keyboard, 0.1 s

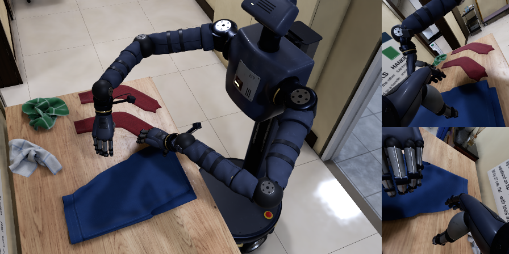R -237 1117 915, 1 98 21, 2 21 -98, 88, tips 15 -5 124, 21 98 125, 4 98 125, -13 98 122, -28 99 105. L -68 1109 901, -21 96 21, 77 29 -57, 88, tips 15 5 124, 21 -98 126, 4 -98 125, -13 -98 122, -28 -98 106. Base. Camera 2046, 5 74 67, 100 -6 0

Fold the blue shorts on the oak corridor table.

R> d2 f1 s1 e3 x1 L> a1 s18 k1 q2 l1 x1
